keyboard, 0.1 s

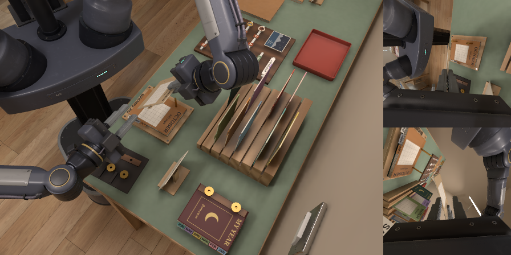R -168 666 415, 54 4 84, -51 -78 37, 25. L -50 621 464, -57 74 36, 62 68 -39, 2. Base. Camera 1654, -1 87 49, 100 1 0

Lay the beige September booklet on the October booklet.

R> a1 r6 s2 l2 L> a1 x2
